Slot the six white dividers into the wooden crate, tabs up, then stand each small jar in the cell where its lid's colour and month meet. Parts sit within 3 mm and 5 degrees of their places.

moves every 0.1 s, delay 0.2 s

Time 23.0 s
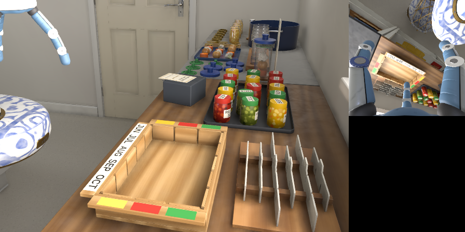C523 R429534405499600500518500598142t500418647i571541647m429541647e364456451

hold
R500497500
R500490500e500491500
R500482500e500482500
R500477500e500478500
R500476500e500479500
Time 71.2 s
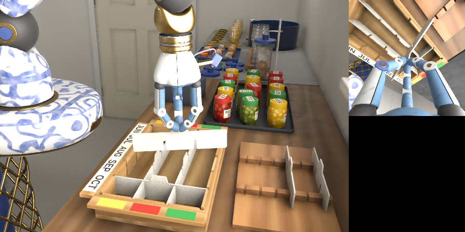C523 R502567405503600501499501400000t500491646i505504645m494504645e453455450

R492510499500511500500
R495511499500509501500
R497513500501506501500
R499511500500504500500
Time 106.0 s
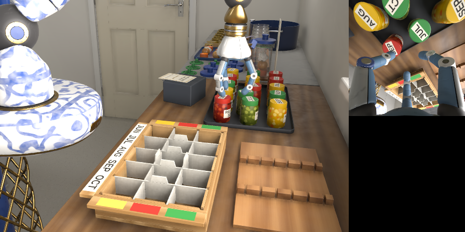C523 R543573484498600498528499404058t500463647i532519646m468519647e468476484

R525501538501491499500
R518503527501494499500
R511504516501497499500
hold
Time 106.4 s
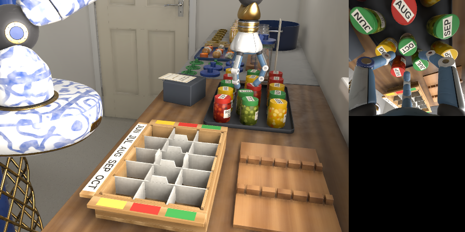C523 R554573501499600499541499409058t500463647i532519646m468519647e476491488

R502500501
hold
hold
R501506499
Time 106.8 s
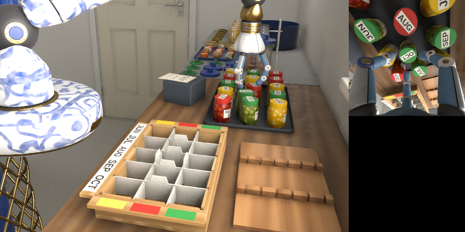C523 R556574504499600499542500409058t500463647i532519646m468519647e478496488

R502512499
R502516499
R501517500
R500516500
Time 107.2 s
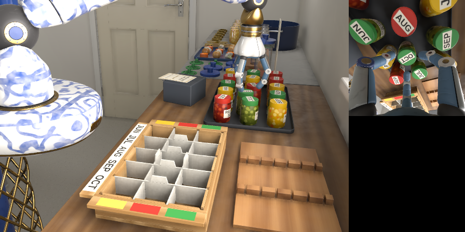C523 R557578504499600500542500409058t500463647i532519646m468519647e479498488

R500513500
R500507500
hold
hold
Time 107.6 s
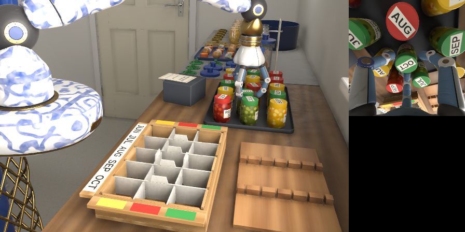C523 R557584504499600500542500409058t500463647i532519646m468519647e480501488

hold
hold
Rt500505500i496497500m504497500
hold
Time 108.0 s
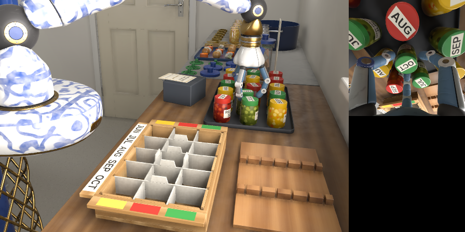C523 R557584504500600500542500409058t500463647i532519646m468519647e480501488

Rt500505500i496498500m504497500
Rt500505500i496498500m505498500
Rt500502500i496498500m505498500
Rt500499500i496498500m502499500
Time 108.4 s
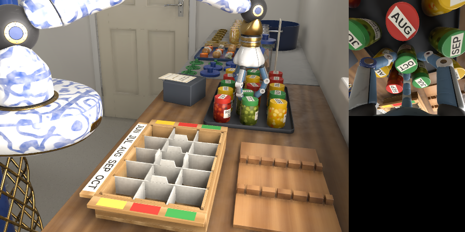C523 R557584504500600500542500409049t500468647i528516646m472516647e480501488

Rt500502499i499499499
Rt500509497i492495497m509494496
Rt500515495i484491494m517490493
Rt500518494i480489491m521488490
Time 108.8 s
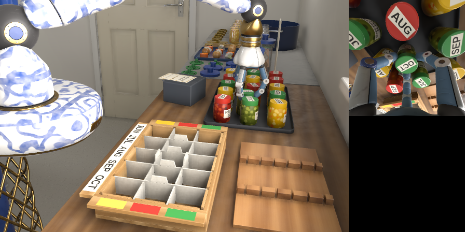C523 R557584504500600500542500409045t500469647i526515646m473515647e480501488

R500494500
R500483500
R500470499i481488491
R499458498m520487490
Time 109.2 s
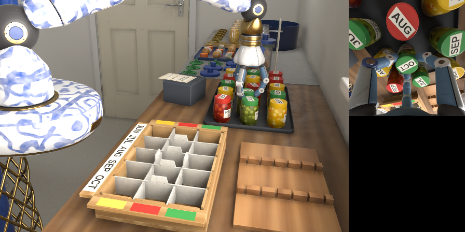C523 R557583504499600500542500409042t500471646i525515646m475515646e480501488

R497456493
R493464483
R488475470
R484484458
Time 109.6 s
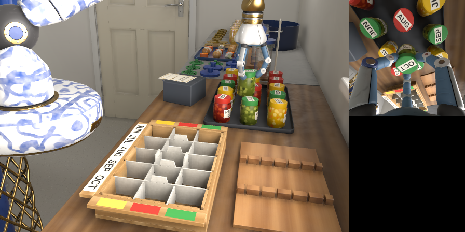C523 R556566502500600500542500409042t500471646i525515646m475515646e477493486

R481492451
R480497449e485472486
R480499450e487477486
R480499450e489480484
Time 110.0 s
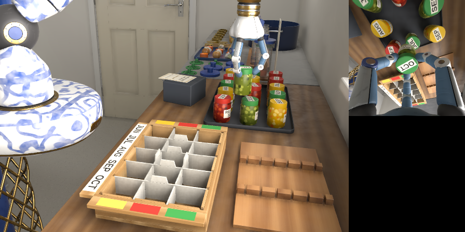C523 R549560483500600500542500409042t500471646i525515646m475515646e471478481

R480499449
R480499449
R480499449
R480499449
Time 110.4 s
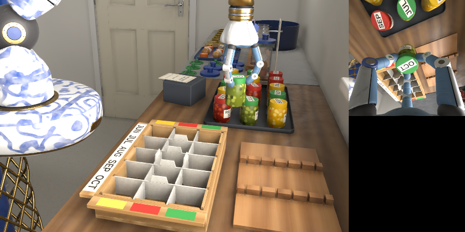C523 R540560461500600500542500409042t500471646i525515646m475515646e465469474

R480499449
R480499449
R480499449
R481499450
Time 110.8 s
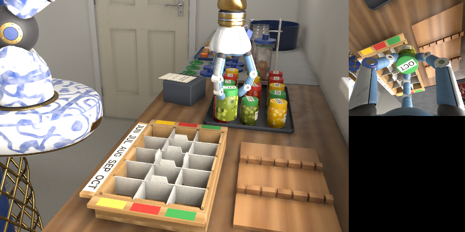C523 R531560438500600500542500409042t500471646i525515646m475515646e462463464

R480499450
R480499449e500498482
R480499449
R481499449
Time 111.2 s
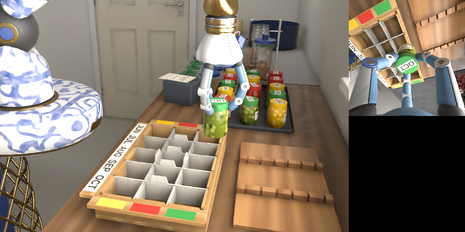C523 R522560416499600500542501409042t500471646i525515646m475515646e460460455

R481499450
R480500449
R481503454
R485507462
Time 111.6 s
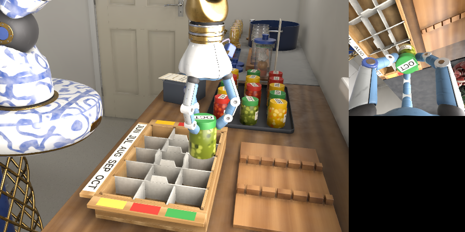C523 R513560394499600501542501409042t500471646i525515646m475515646e461460445

R490511474
R495515489
R499513498
R500506500
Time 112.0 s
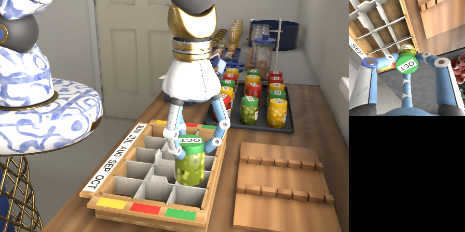C523 R507565379499600501542501409042t500471646i525515646m475515646e462463436

R500501500
hold
hold
R499508500
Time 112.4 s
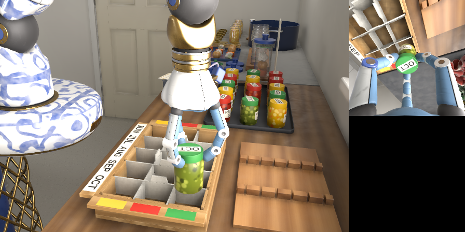C523 R507567379499600500542501409042t500471646i525515646m475515646e464464435

R498516500
R498521500
R499522500
R500522500
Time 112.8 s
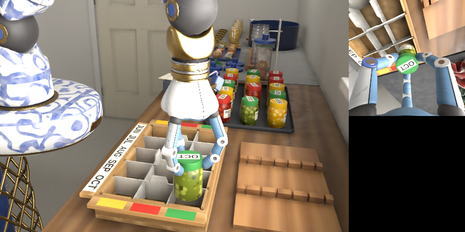C523 R507572379499600500542501409042t500471646i525515646m475515646e465466434

R500519500
R500513500
R499507500
R499503500
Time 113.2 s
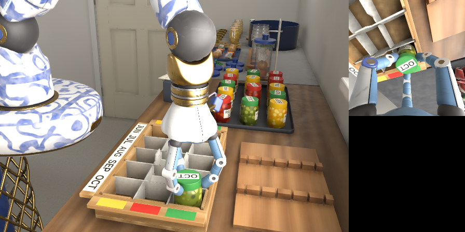C523 R507582379499600500542501409042t500471646i525515646m475515646e468470432

R500500500
hold
hold
R500500500t500513496i486490494m515490494
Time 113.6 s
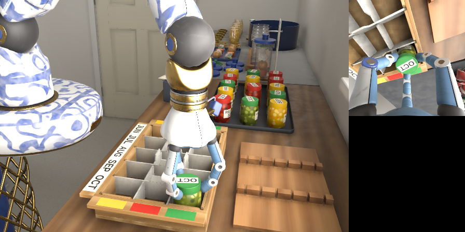C523 R506583379499600500542501409042t500471646i525515646m475515646e469471431

Rt500504499i495497499m505496499
Rt500499500i501500500m499500500
Rt500499500i501501500m499501500
Rt500498500i501501500m499501500
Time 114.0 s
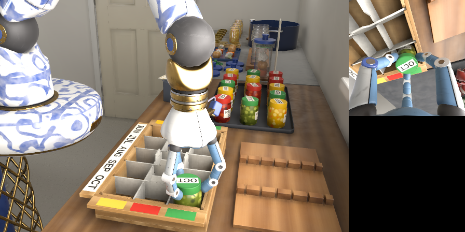C523 R506583379499600500542501409044t500470647i526515646m474515647e469471431

Rt500498500i502501500m499501500
Rt500495500i505502500m496502500
Rt500495500m495502500
Rm497501500
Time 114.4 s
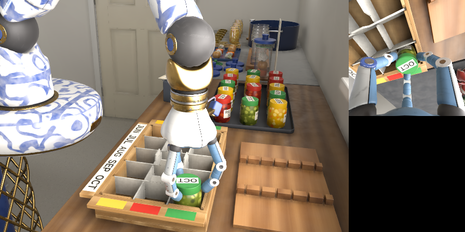C523 R506583379499600500542501409049t500468647i528516647m472517647e469471431

hold
R500498500
R500488500
R500478500
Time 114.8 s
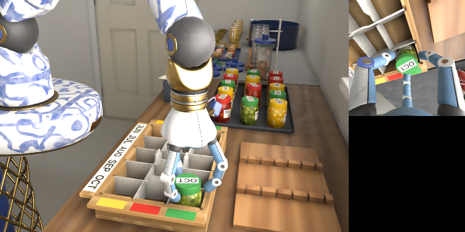C523 R506583379499600500542501409057t500463647i532518647m468518647e469471431

R499475500e492491508
R500478500e493492507
R500487500e496495503
Re499498501
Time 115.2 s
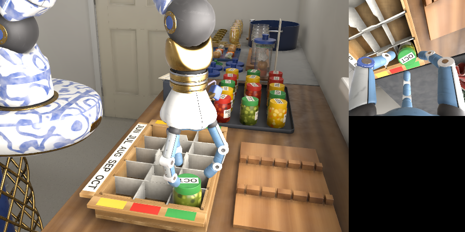C523 R506574379499600500542500409057t500463647i532518647m468518647e466467434

R500500500
hold
hold
B500504500
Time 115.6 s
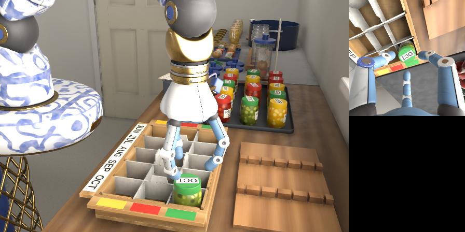C523 R506572379499600500542501409057t500463647i532518647m468518647e465466434

B500511500
B500519500
B500526500
B500533500
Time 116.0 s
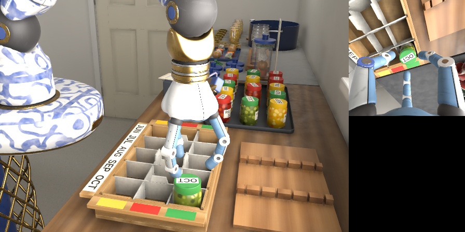C523 R507572382499600500542501409057t500463647i532518647m468518647e466466436

B500539500
B500544500
B500548500
B500551500
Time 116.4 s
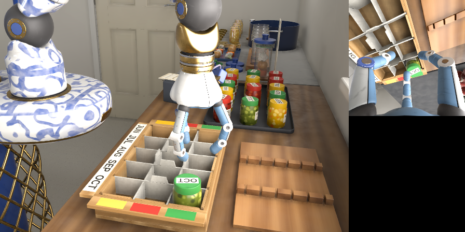C523 R511572397499600500542501409057t500463647i532518647m468518647e469466450

B500553500
B500553500
B500553500
B500552500
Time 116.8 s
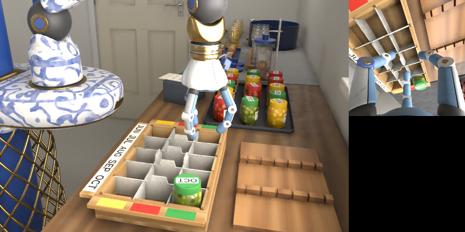C523 R516572419499600500542501409057t500463647i532518647m468518647e474466471

B500550500
B500546500
B499541500
B499535500
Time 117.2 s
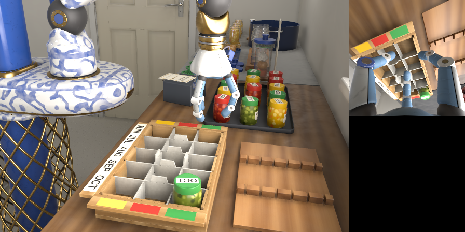C523 R522572441499600500542501409057t500463647i532518647m468518647e480466494

B500528500
B500521500
B500514500
hold
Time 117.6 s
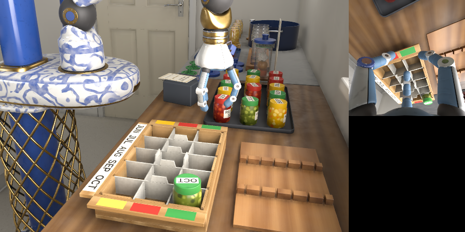C523 R525572455499600500542500409057t500463647i532518647m468518647e483466509

hold
hold
hold
hold
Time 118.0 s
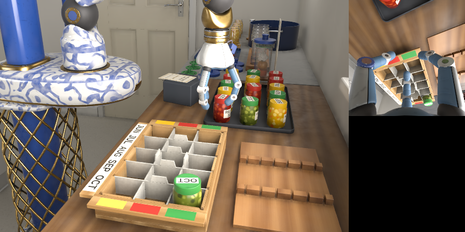C523 R525572457499600500542501409057t500463647i532518647m468518647e484466513

R510500508500501500500
R521500517500502500500
R532500526500503500500
R539500532500504500500
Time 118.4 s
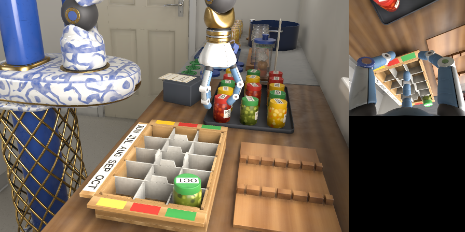C523 R528572459499600500541501409057t500463647i532518647m468518647e485467513

R543500535500505500500
R543500535500505500500
R543500535500505499500
R544500535500504499500
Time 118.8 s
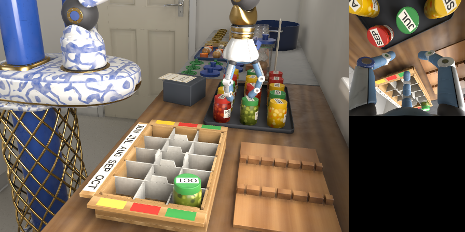C523 R546572473499600500535500406057t500463647i532518647m468518647e491471520

R544499535500504499500
R543500535500505499500
R542501534500504499500
R539502532500504499500
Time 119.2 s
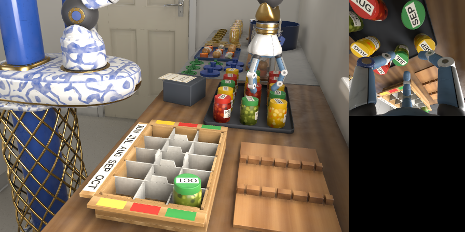C523 R565572488499600500529500404057t500463647i532518647m468518647e498480526

R528504523
R516505512501502499500
R507503505
hold
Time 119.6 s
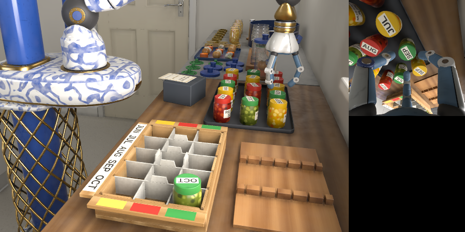C523 R580574500499600499524499403057t500463647i532518647m468518647e505492529

hold
hold
hold
hold
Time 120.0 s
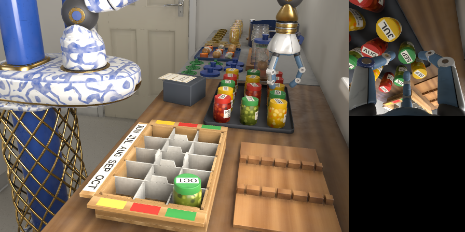C523 R581574501500600500523500403057t500463647i532518647m468518647e506495528

R500500499
hold
hold
R500499500
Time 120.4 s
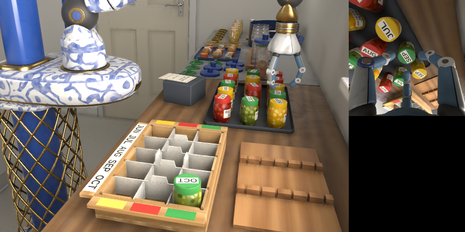C523 R581574501500600500523500403057t500463647i532518647m468518647e506494528

hold
R500501500
R499506499
R499511499
